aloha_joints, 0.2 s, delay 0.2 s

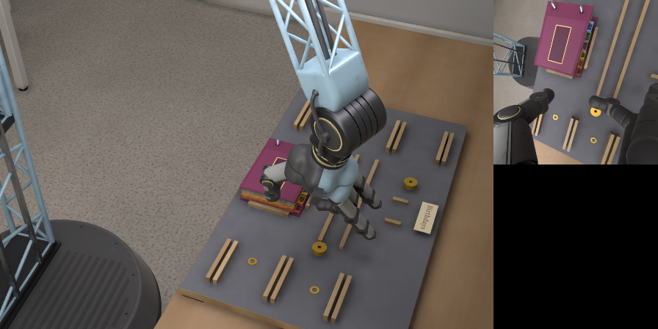R joints 10 76 -4 79 23 47 -36, 701 -91 101, -26 28 -92, 96 11 -24, 61, tips 0 -52 176, 30 125 157, 0 33 161, -30 124 158. Torso joints 852. Camera 867 -978 1002, -21 71 -67, 96 28 -1
[0.179, 1.324, -0.078, 1.372, 0.405, 0.820, -0.624, 0.40, 0.000, -0.052, 0.176, 0.030, 0.125, 0.157, 0.000, 0.033, 0.161, -0.030, 0.124, 0.158, 0.852]

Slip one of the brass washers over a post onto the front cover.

[0.170, 1.308, -0.138, 1.409, 0.528, 0.736, -0.438, 0.22, 0.000, -0.034, 0.158, 0.030, 0.125, 0.156, 0.000, 0.022, 0.160, -0.030, 0.125, 0.157, 0.852]
